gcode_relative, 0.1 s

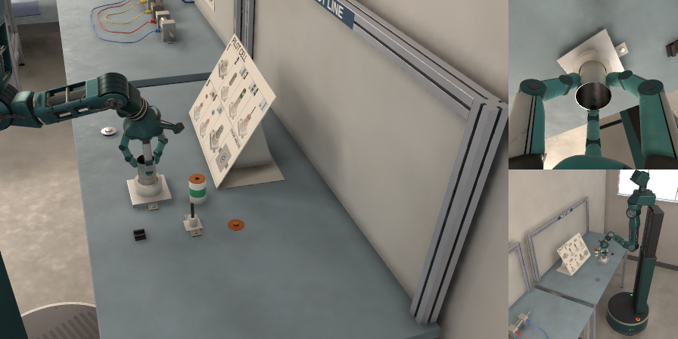R 314 -140 94, 0 0 -100, -100 -7 0, 41, tips 0 -28 152, 25 14 152, -25 14 152. Base. Camera -298 -1124 887, 58 57 -58, 72 -69 4

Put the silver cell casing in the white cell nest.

G91 G1 X0.0 Y-0.2 Z-4.8 A0.0 B0.0 C0.0 S27.1
M100 (thumb) 0.0 -4.6 1.0
M100 (index) 6.0 3.0 2.0
M100 (middle) -6.0 3.5 2.0
